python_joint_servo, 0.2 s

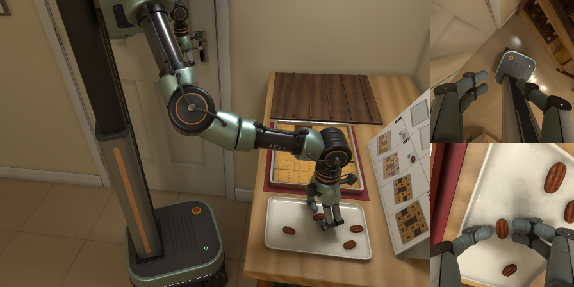R joints 4 43 67 44 -77 69, 405 -560 8, 1 0 -100, 9 -100 0, 27, tips 0 -23 130, 12 22 131, -12 21 131. L joints -41 4 141 3 -100 113, 199 244 97, 0 0 -100, 34 -94 0, 45, tips 0 32 145, 12 -30 146, -12 -30 146. Torso joints 916. Base. Camera 50 -1064 728, 15 77 -62, 97 -23 -6
right.servo_j([0.073, 0.748, 1.169, 0.767, -1.343, 1.203])
right.gripper.move(0.027)
right.move_thumb(0.000, -0.023, 0.130)
right.move_index(0.012, 0.022, 0.131)
right.move_middle(-0.012, 0.021, 0.131)
left.servo_j([-0.717, 0.069, 2.468, 0.050, -1.747, 1.976])
left.gripper.move(0.045)
left.move_thumb(0.000, 0.032, 0.145)
left.move_index(0.012, -0.030, 0.146)
left.move_middle(-0.012, -0.030, 0.146)
torso.move(0.916)
base.move(0.000, 0.000, 0.000)

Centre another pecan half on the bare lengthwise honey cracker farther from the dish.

right.servo_j([0.075, 0.747, 1.167, 0.765, -1.343, 1.202])
right.gripper.move(0.015)
right.move_thumb(0.000, -0.016, 0.130)
right.move_index(0.012, 0.017, 0.131)
right.move_middle(-0.012, 0.015, 0.131)
left.gripper.move(0.046)
left.move_index(0.012, -0.031, 0.146)
left.move_middle(-0.012, -0.031, 0.146)
